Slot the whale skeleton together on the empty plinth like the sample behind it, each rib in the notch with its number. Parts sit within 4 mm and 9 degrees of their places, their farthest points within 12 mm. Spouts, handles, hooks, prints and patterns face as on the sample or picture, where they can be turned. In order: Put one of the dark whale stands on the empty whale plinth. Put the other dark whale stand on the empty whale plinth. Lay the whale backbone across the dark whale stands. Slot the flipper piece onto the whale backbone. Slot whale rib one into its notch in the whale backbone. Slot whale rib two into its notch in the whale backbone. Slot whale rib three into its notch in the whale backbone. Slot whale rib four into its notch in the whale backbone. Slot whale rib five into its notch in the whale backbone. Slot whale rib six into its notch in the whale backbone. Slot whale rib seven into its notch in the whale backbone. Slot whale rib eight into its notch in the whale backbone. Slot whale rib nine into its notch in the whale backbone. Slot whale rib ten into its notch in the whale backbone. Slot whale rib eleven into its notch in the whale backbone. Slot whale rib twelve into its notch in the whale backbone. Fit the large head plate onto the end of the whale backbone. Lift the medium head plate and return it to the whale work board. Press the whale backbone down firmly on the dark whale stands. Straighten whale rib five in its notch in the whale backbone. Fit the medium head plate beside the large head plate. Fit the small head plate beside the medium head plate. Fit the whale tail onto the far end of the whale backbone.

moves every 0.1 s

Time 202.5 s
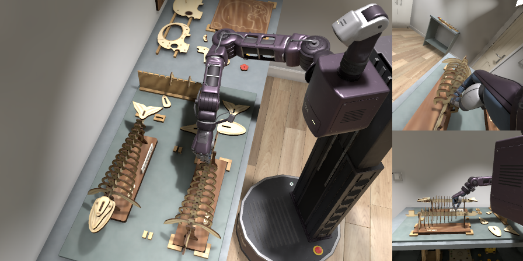C554 R506779419512599489467493406000t513534604i514545605m506538552r491536547l482535543e522731510

R501507499
R501506499
hold
hold
R501503500t502510496i502490496
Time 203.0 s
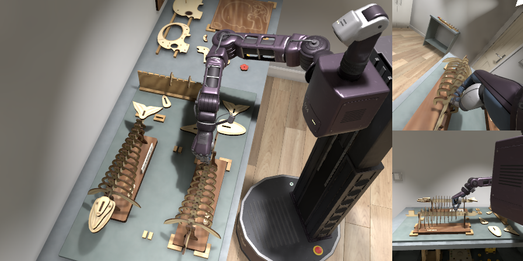C554 R505780419512599488467493406000t513534604i514545605m506538552r491536547l482535543e522732510

R501503501t501500500i500499500
R501502501t500498500i500502500
R502501502t500496500i499504500
Rt500494500i499505499m500500502r500500501l500500501
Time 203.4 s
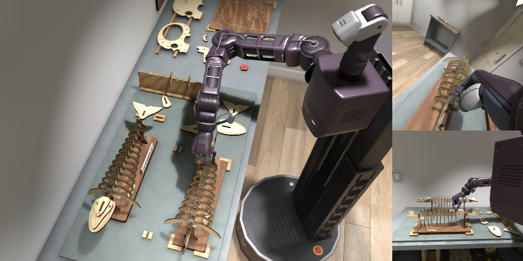C554 R506780419512599489467493406000t513532604i513548606m506538552r491536547l482535543e523732511

R501499500t500494500i499505499m500499506r500499504l501497503
Rt500496500i500504499m500499504r500499503l500499503
Ri500501500m500498504r500498505l501498505
Rm499500504r500500503
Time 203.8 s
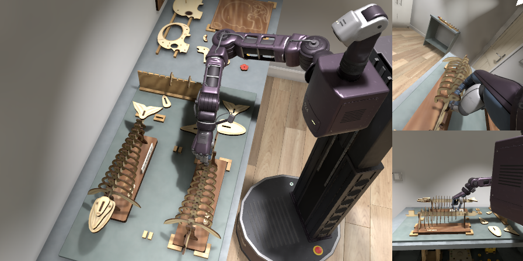C554 R506780420512599489467493406005t513527604i513552605m506536557r491535551l482534546e523732511

Rr500501503l501499503
Rm500501503r500500502
R501499499m500500502l500500501
R501493499m500500502l500500501
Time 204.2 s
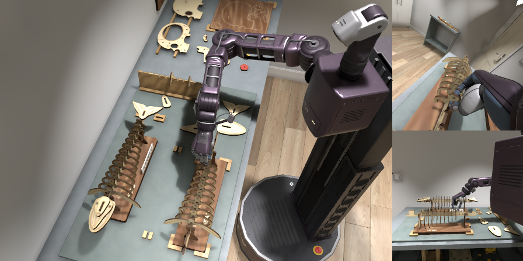C554 R506780420512599489467493406005t513527604i513552605m505536561r491534554l482533549e523732511

R501486500r500499501e498488502
R502475506500502500500e500483508
R502468514500505500500
R501476530500511500500
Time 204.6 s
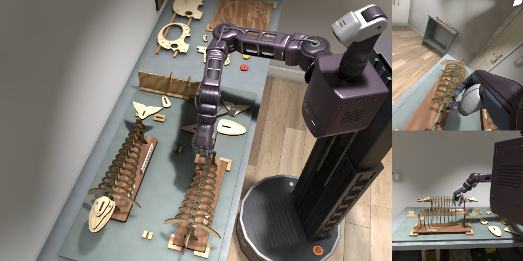C554 R506771422512599488463493407005t513527604i513552605m505536562r491534555l482533550e523726514

R501489545499516500500
R501497553499518500500
R501498554499519499500
R501498553499519499500
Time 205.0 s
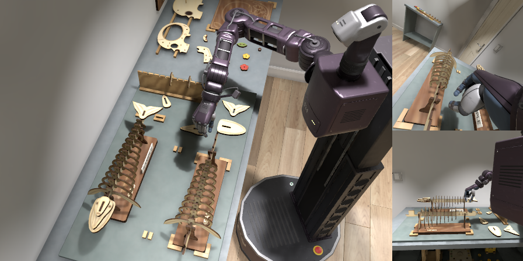C554 R505768443508598484441492419005t513527604i513552605m505536562r491534555l482533550e536724533

R501499551499519500500
R501500550500519500500
R502500548500519500500
R502500545500519500500
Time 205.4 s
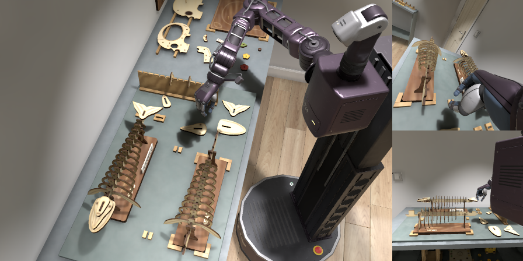C554 R506768465504598481421491439005t513527604i513552605m505536562r491534555l482533550e553721547

R502501542500520500500
R502502539500520500500
R503502537500519500500
R503502535500519500500
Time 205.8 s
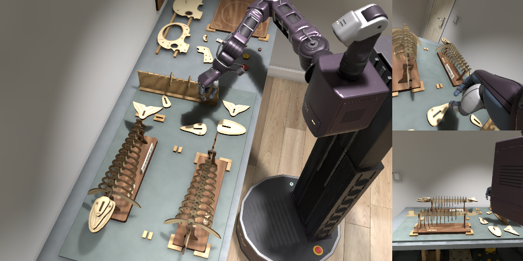C554 R506768482498598480407491464005t513527604i513552605m505536562r491534555l482533550e568717553

R503503533500519500500
R502503533501520500500
R502503533501520499500
R502502533500520500500
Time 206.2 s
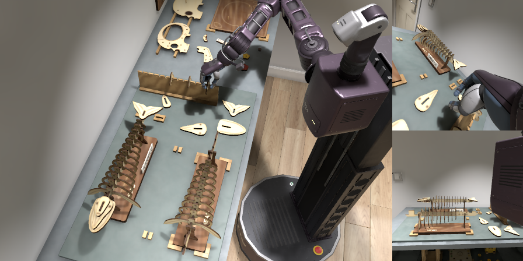C554 R507769496493598482401491491005t513527604i513552605m505536562r491534555l482533550e578713556

R503502532500519500500e521496504
R503503533500519500500
R502504532500519500500
R502509528501517500500
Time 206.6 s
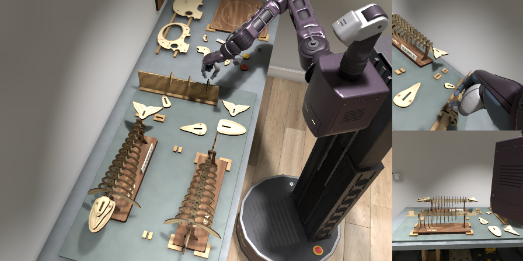C554 R508771511488598484402491519005t513527604i513552605m505536562r491534555l482533550e586711557

R502516521501514500500
R501522512501508500500
R500525504
R499523499
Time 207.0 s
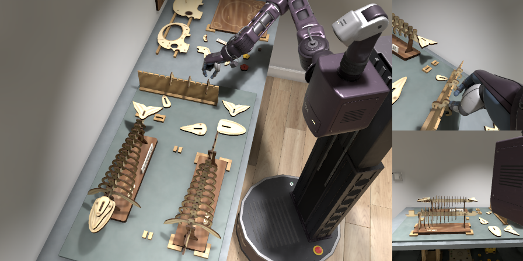C554 R509779517486598486406491532005t513527604i513552605m505536562r491534555l482533550e585712556

R499517498
R500509498
hold
hold
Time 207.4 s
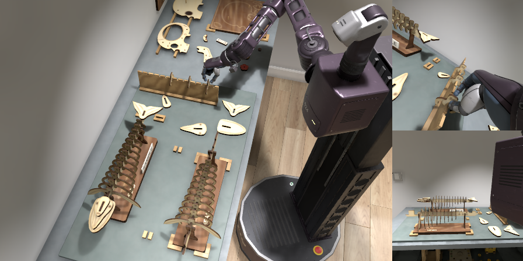C554 R509784517486598486405491531005t513527604i513552605m505536562r491534555l482533550e582713556

hold
hold
hold
R499500499
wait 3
R499501499t500504500i500496500
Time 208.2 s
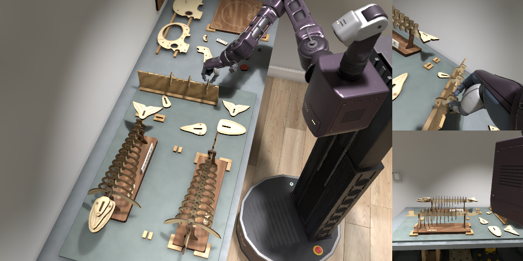C554 R508784517486598486405491531005t513527604i513552605m505536562r491534555l482533550e582713556

R499503500
Rt500504500
R500501499t500504500i501496500
Rt500504500i501496500
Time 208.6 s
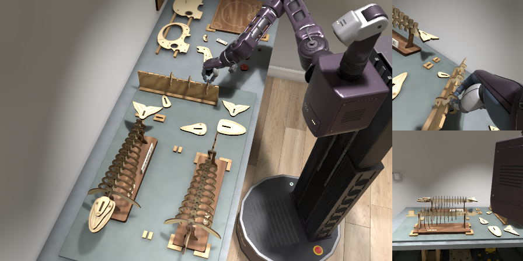C554 R508785517486598486405491531000t513531604i514547605m505536562r491534555l482533550e582714556

Rt500504500
Rt500501500i500498500
R500499499t500505498i500495498m500500499
R500494499t501509496i501491496m500500497r500500498l500500498
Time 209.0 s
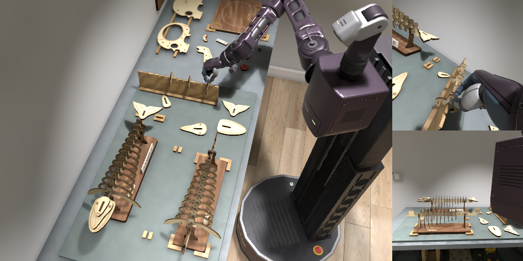C554 R508785517486598486405491531000t513533604i514546605m505536562r491534555l482533550e582714556

R500487499t501511496i502489496l501500498
R500477499i502490496m500500497r500500497
R500468498m500500497l501501498
R500460493500497500500r500500498
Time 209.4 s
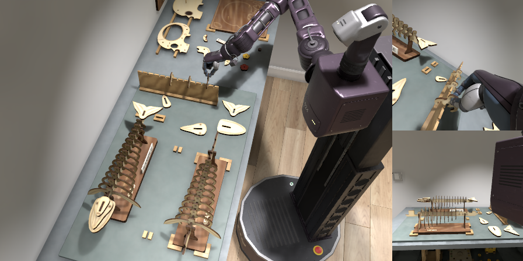C554 R508774517486598486405491531000t513533604i514545605m505537558r491534552l482533547e585711557

R499458486500493500500m500500497r500500498l500500498
R498471477500487500500
R497487469500483499500m500500497r500500498l500500498
R497497465500481500500
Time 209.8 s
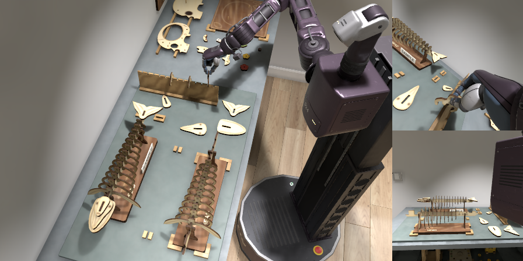C554 R508764507489598484401491512000t513533604i514545605m505537555r492533550l482533545e585710556

R497500464500480500500m500500498r500501498l500501498
R498500464500480500500
R498500465500480500500
R497500465499480500500t502511496m500501499r500501498l500501499
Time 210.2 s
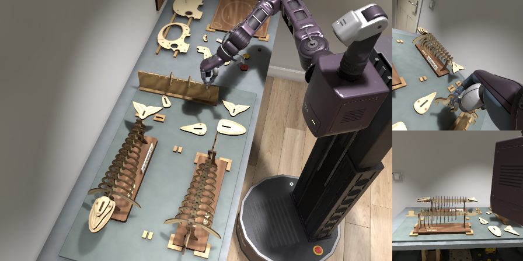C554 R507764492494598482402491483000t513533604i514545605m505537554r492534549l482534544e577713555

R497500464499480500500
R498500464500481500500
R499500464500481500500
R499500463500480500500
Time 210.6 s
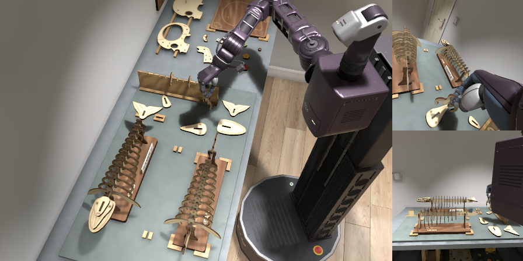C554 R506764478500598480410491456000t513533604i514545605m505538553r492535547l482535543e566717553

R500500462500480500500e470507488
R502500461500481500500e470505486
R503499461500481500500e470505484
R504500460499480500500e470505482
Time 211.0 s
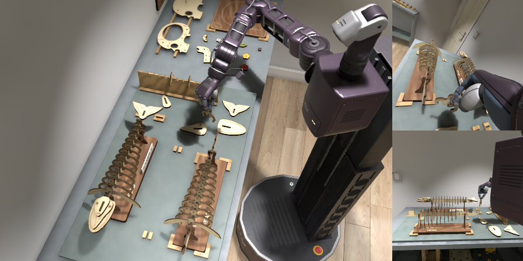C554 R507764462505598481426491433000t513533604i514545605m505538553r492535547l482535543e553720546

R504500459499480501500e470506480
R506500458500480501500
R507500457500481500500
R506501455500481500500
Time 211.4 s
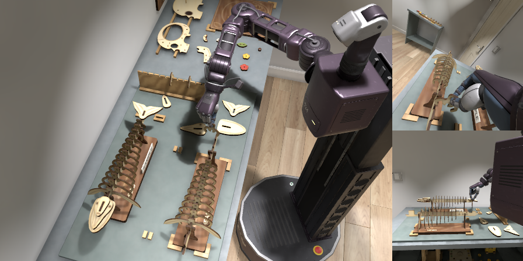C554 R509764444510598483449491415000t513533604i514545605m505538553r492535547l482535543e539722536

R504504455499483500500
R500510457499487501500
R496515462500492501500
R494514472500496500500
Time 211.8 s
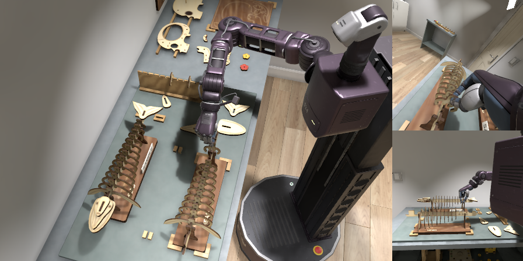C554 R508769428513598485464490407000t513533604i514545605m505538553r492535547l482535543e528727522

R495510482
R498505492
hold
hold
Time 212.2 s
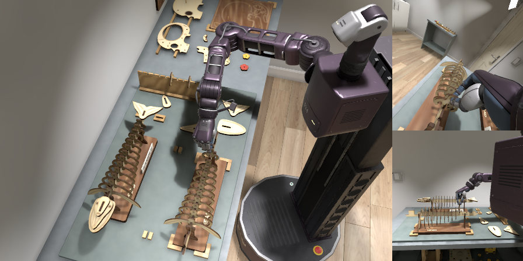C554 R507771425513598485464490407000t513533604i514545605m505538553r492535547l482535543e525729518

hold
R501500499
R502500499
hold
R502500499
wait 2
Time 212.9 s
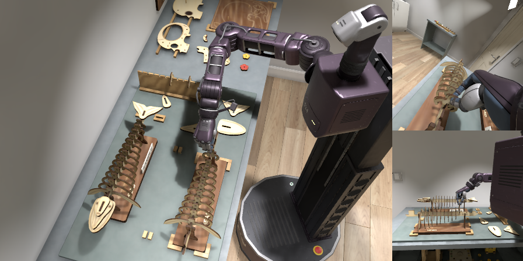C554 R507771425513598485464490407000t513533604i514545605m505538553r492535547l482535543e525729518

hold
R500503500501500500500
R499507500
R499507500
R500505499
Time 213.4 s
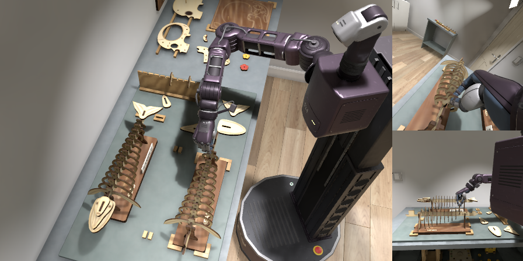C554 R507773425513598485464491407000t513533604i514545605m505538553r492535547l482535543e525730517

R501505499
R501505499
R501506500t503510496r500501500
R501506500
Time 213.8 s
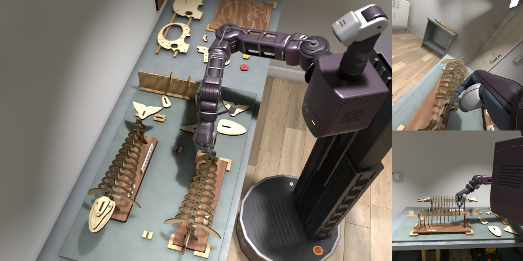C554 R507775425513598485464491407000t513534604i514545605m505538553r492535547l482535543e526731517

hold
R501503499501500499500
hold
hold
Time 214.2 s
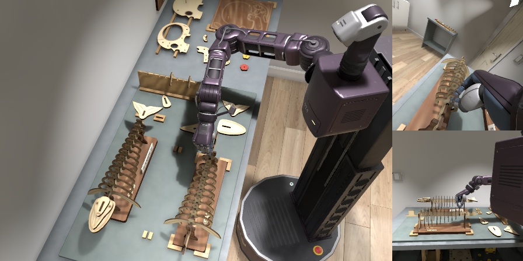C554 R507776425514598486464491407000t514534604i514545605m505538553r492536547l482535543e526731517

R501503499t502512496i502488495
R501505499501499499500t503517493i503484492
R501506499i502483492
R500506499t502518493
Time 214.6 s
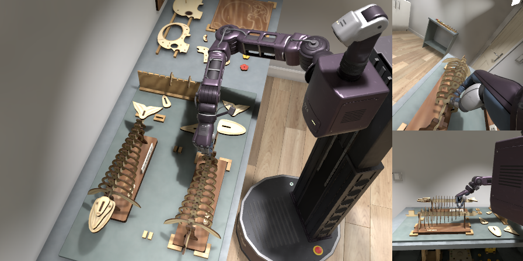C554 R507777425515598486465492407000t514534604i514545605m505538553r492536547l482535543e525732517

R501506500e500499500
R501506500
R501506499
R501506499i502482491
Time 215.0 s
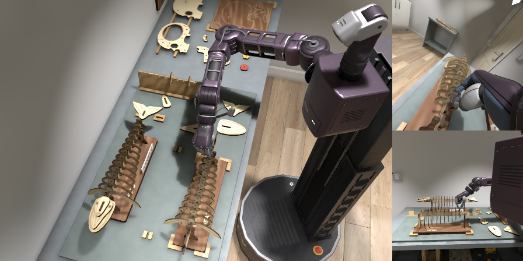C554 R507779425515598486465492407000t513535604i516545605m505538553r492536547l482535543e525732516

R501506499
R501506499
hold
hold
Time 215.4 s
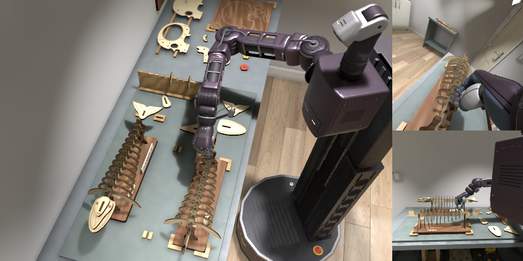C554 R507780425515598486465492407000t513534604i514545605m505538553r492536547l482535543e526732516

R501503500t503513495i503487495
R501502501t501505498i501495498
R502501501t500499500i499501500
R502500501t499496500i497503499
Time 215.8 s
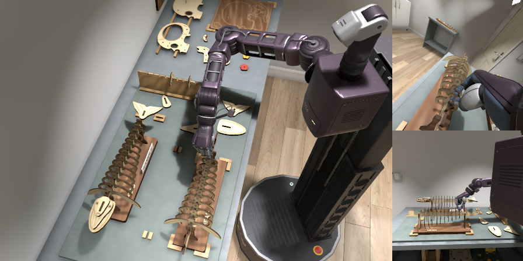C554 R507780425515598486465492407000t514534604i515547605m505538553r492536547l482535543e526732517

Rt499495500i499504499
hold
Ri499502500
Rt500498500m500500502r500500501l500500501
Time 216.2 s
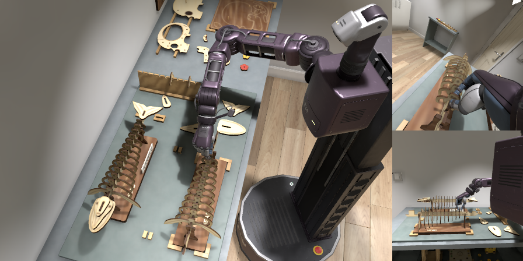C554 R507781426515598487465493407002t513529604i513551605m505538553r492536547l482535543e526732517

R501498499m500500503r500499504l501498502
R501493499t500498500m500499503r500499503l500499504
R501486500i500500501m500499506r500499505l500499503
R500475505500501500500m500500504
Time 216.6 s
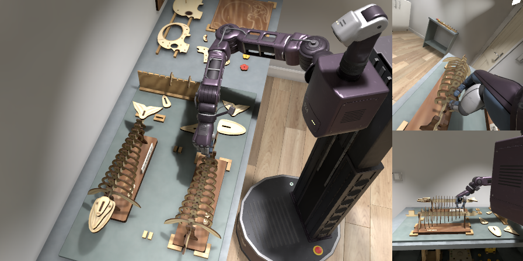C554 R507777426515598487465493407004t513527604i513552605m505536558r492535552l482533546e526731517

R497468512500504500500m500500504r500500503l500500501
R492475528500510501500m500501503l500500501
R487489543500516501500m500500502r500500502
R484496550500518500500m500500502l501500501
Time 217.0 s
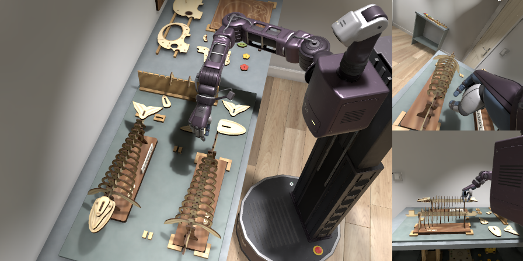C554 R502768440511598484450492414004t513527604i513551606m505537561r492535554l481533548e531726527

R483498552500518500500i500501500l501500501
R484499551500519500500r500499501l500500501
R484499550500519501500l500500501e530490527
R484499549500519501500l500500501
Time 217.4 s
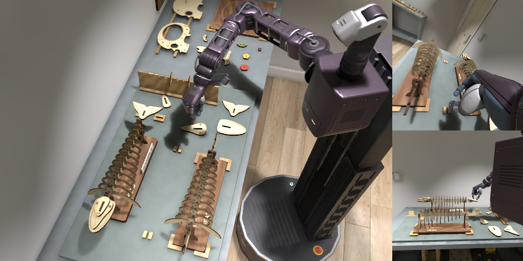C554 R495768461506598481428491431005t513527604i513552606m505537562r492534556l482533549e544723540

R484499548500519500500
R484500547501520500500l500500501
R484501545501520500500
R486502542500520500500
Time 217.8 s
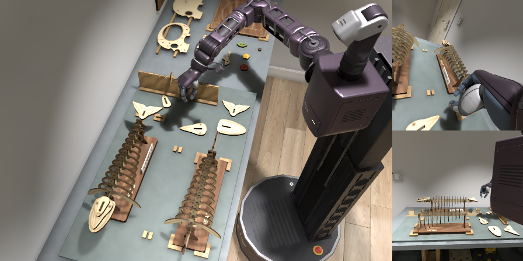C554 R488768481501598480412491454005t513527604i513552606m505537562r492534556l482533550e554720547

R486502540500520501500
R486502539501520501500
R486502538501520500500
R486502538500519500500
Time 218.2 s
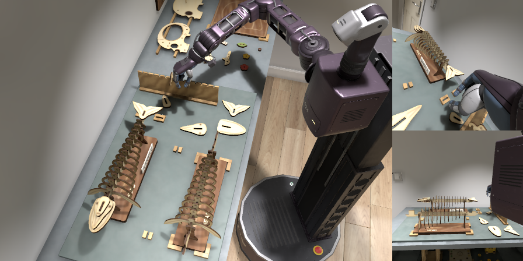C554 R482769498495598481402491481005t513527604i513552606m505537562r492534556l482533550e560719550

R486502538500519500500
R487502537500520500500
R487502537501520500500
R486502537501520500500
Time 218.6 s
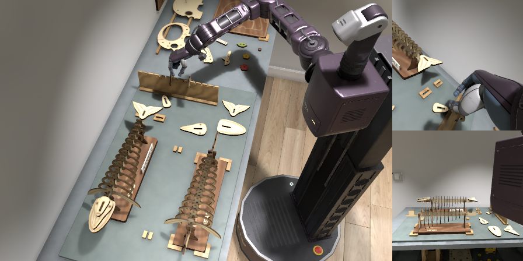C554 R476770514490598483401491509005t513527604i513552606m505537562r492534556l482533550e562718551

R486504537501519500500
R489510531501516501500
R491516523500513501500
R495522512500508500500
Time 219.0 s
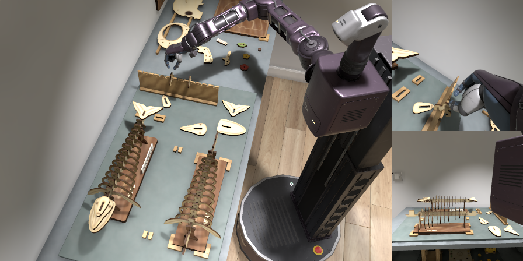C554 R471775527486598485405491531005t513527604i513552606m505537562r492534556l482533550e561719551

R499525504
R501523500
R501517499
R501509499
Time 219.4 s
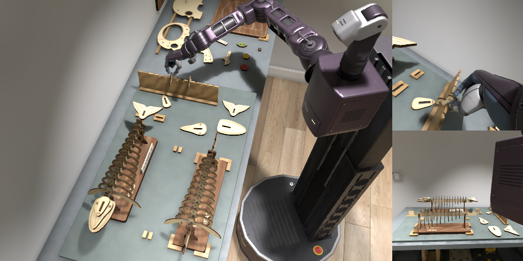C554 R471783527486598486406491532005t513527604i513552606m505537562r492534556l482533550e560722550

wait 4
R500499499
hold
hold
hold
R499501499t500503501i501494500
R499502499
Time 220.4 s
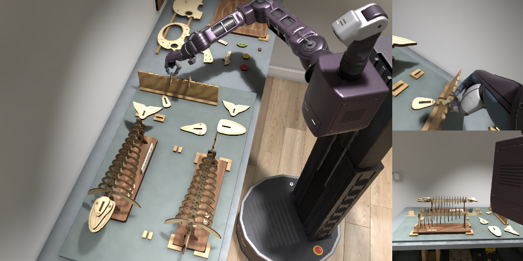C554 R471784527486598486406491532004t513528604i513551606m505537562r492534556l482533550e559722549

R499502499t500504500i501493499
Rt500506500i501493499
Rt500506499i500495499
Rt500501499i500499499
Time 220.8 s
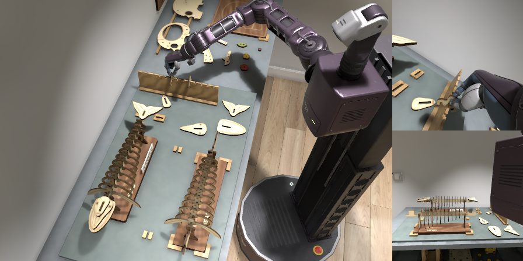C554 R470785527486598486405491531000t513532605i514545606m505537562r492534556l482533550e559723549

Rt501505497i501494497m500500499r500500499
R501499499t501510496i502490496m500500497r500500497l501500498
R501494499t501511496i502489496
R501487499m500500497
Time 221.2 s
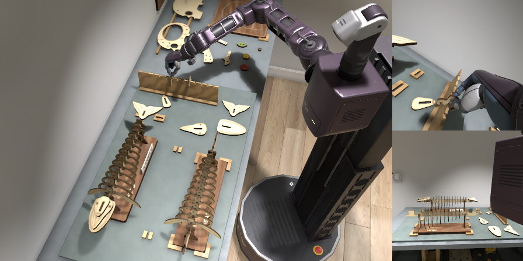C554 R470784527486598486406491532000t513532604i515544605m505537560r492534554l482533548e559722549

R501478499m500500497r500500498l500500498
R501470498500499500500r500500498
R503462492500496500500m500500497r500500498l500500498
R506460484500492500500
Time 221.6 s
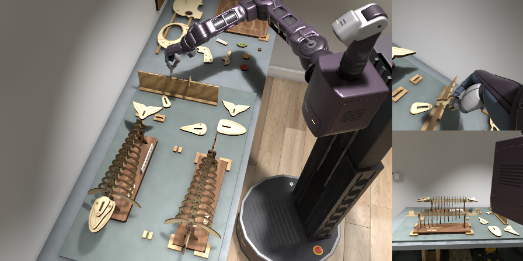C554 R471773526486598486405491530000t512532604i515544605m505537557r492533551l482533546e561719551

R510473473500487500500t502510497m500500498r500500498l500501498
R513489466500484500500m500500498r500500498
R514497462500482500500
R514500461500481500500m500501498r500501498l500501498
